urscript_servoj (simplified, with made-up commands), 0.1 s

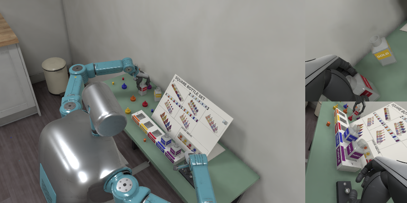R joints 109 71 -94 128 87 -53 8, 459 -210 42, 0 0 -100, 64 77 0, 11, tips 18 28 106, 17 65 108, 6 43 74. L joints 106 65 -88 88 75 -60 29, 626 405 58, 0 -1 -100, -100 -3 0, 40, tips 15 -20 124, 21 -74 125, 4 -75 125. Torso joints 200. Base. Camera -148 -657 1092, 47 58 -66, 81 -59 6
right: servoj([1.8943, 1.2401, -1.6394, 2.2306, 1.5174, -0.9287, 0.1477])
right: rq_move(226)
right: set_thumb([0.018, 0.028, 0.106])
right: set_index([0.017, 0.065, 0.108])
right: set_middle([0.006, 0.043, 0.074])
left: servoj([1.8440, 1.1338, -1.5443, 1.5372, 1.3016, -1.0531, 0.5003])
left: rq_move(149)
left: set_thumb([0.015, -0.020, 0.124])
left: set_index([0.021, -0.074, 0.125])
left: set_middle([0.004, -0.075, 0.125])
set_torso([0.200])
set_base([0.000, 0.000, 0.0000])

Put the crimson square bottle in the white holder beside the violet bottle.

right: set_thumb([0.017, 0.028, 0.106])
right: set_index([0.018, 0.065, 0.108])
right: set_middle([0.006, 0.043, 0.075])
left: rq_move(189)
left: set_thumb([0.015, -0.024, 0.123])
left: set_index([0.021, -0.072, 0.125])
set_base([0.000, 0.000, 0.0001])
